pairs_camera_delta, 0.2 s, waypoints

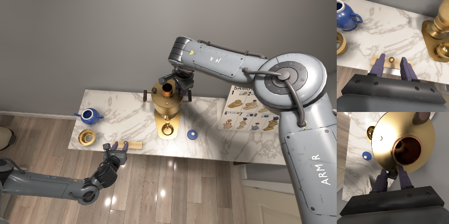R 59 -103 742, 0 36 93, -53 -79 30, 32. L -243 172 816, 3 -40 92, 100 4 -1, 44. Base. Head 5 69. Camera 918, 0 -36 -93

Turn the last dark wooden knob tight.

R: position x=+0 y=+0 z=+0 grip=-32 | L: position x=+0 y=+0 z=+0 | base forward=+0 left=+0 turn_left=+0.0 | head pan=-0.1 tilt=+0.0
